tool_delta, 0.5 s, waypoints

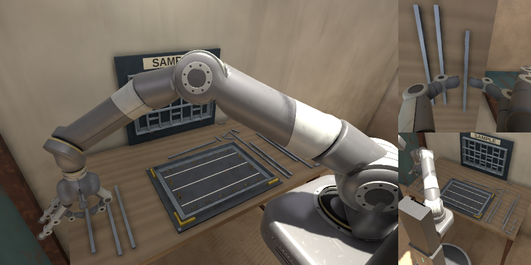R -345 613 452, -4 100 -2, -87 -5 -48, 17, tips 0 -22 158, 30 121 160, 0 18 160, -30 121 160. Base. Camera 680, 2 53 85, 100 -3 0

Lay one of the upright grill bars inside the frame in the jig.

R501500500500500500501t500501500i500504496m500501500r500505496 B556501513
